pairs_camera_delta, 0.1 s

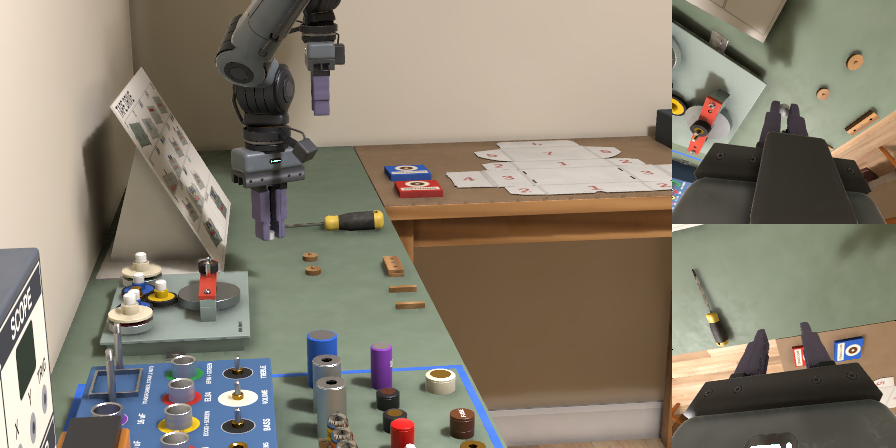R -29 -219 2043, 2 96 27, -9 -27 96, 46. L -97 8 1606, 2 96 27, 86 -15 48, 14. Base. Camera 526, -2 -96 -27

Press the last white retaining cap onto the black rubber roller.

R: position x=+0 y=+0 z=+0 | L: position x=-28 y=+4 z=-45 rotation rx=+0.1 ry=+8.7 rz=+2.4 grip=-14 | base forward=+0 left=+0 turn_left=+0.0
